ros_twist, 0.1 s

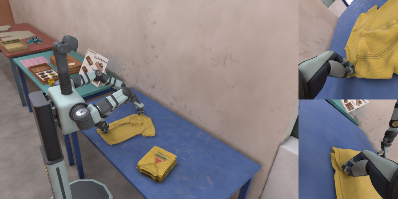R 276 46 17, 0 9 -100, 70 71 7, 0, tips 10 38 104, 18 41 105, 2 44 107, -11 38 102. L 630 110 18, -1 -4 -100, -56 83 -3, 0, tips 12 -34 104, 18 -41 105, 3 -40 105, -10 -38 102. Base. Camera -253 -1327 1151, 48 71 -51, 83 -55 2

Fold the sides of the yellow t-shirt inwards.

right_twist: {linear: {x: 0.000, y: 0.000, z: 0.000}, angular: {x: 0.00, y: 0.00, z: 0.00}}
right_gripper: {position: 0.000}
right_thumb: {thumb_x: 0.000, thumb_y: 0.000, thumb_z: 0.000}
right_index: {index_x: 0.000, index_y: 0.000, index_z: 0.000}
right_middle: {middle_x: 0.000, middle_y: 0.000, middle_z: 0.000}
right_ring: {ring_x: 0.000, ring_y: 0.000, ring_z: 0.000}
left_twist: {linear: {x: -0.003, y: 0.006, z: 0.003}, angular: {x: 0.00, y: 0.00, z: 0.00}}
left_gripper: {position: 0.000}
left_thumb: {thumb_x: 0.000, thumb_y: 0.000, thumb_z: 0.000}
left_index: {index_x: 0.000, index_y: 0.000, index_z: 0.000}
left_middle: {middle_x: 0.000, middle_y: 0.000, middle_z: 0.000}
left_ring: {ring_x: 0.000, ring_y: 0.000, ring_z: 0.000}
cmd_vel: {linear: {x: 0.000, y: 0.000}, angular: {z: 0.00}}
